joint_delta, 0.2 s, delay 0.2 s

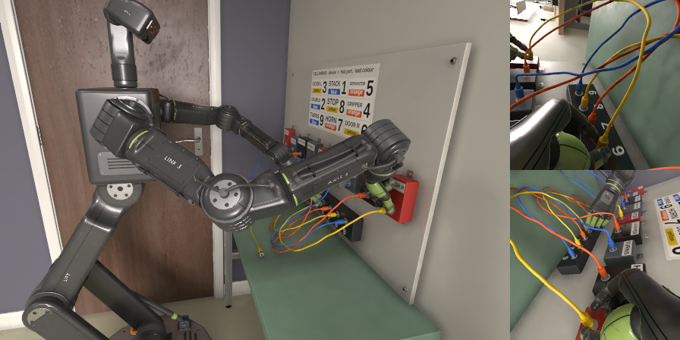R joints 58 44 -22 64 82 -83 -94, 622 -372 232, 54 -6 -84, 9 100 -1, 12, tips 15 28 124, 15 66 125, 6 43 74, -10 40 66, -23 39 60. L joints 84 16 -109 74 57 -17 -19, 624 -46 106, 69 -1 -73, 1 100 0, 0, tips 22 -38 124, 17 -60 125, 6 -45 63, -10 -43 56, -22 -42 51. Torso joints 447. Base. Camera 176 -890 497, 23 93 -29, 97 -24 2

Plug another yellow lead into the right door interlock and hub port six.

R502498499495499499499499t500500500i500500500m500500500r500500500l500500500 L489502518503466486515501t498487495i501513495m500500500r500500500l500500500 B500500500
